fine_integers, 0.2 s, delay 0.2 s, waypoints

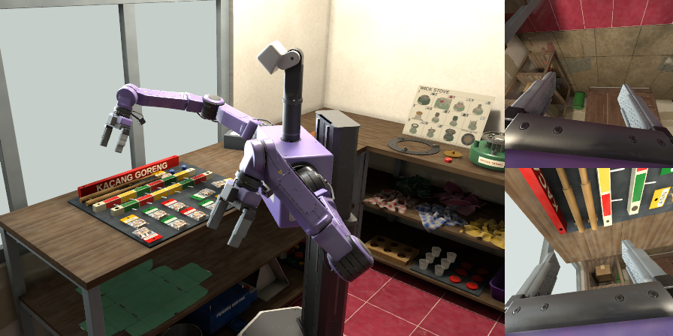R 654 -388 985, 38 26 -89, -56 83 0, 94. L 356 446 1032, 47 17 -87, -34 94 0, 94. Base. Camera 531 1479 1621, -21 -90 -37, -97 22 1
65409,-38810,98520,-7819,25556,1969,9400,35620,44632,103177,-4573,25850,1209,9400,0,0,0

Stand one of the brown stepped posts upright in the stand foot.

65193,-39117,98533,-7845,25500,1879,9400,35613,44474,103199,-4560,25876,1252,9400,425,3,156
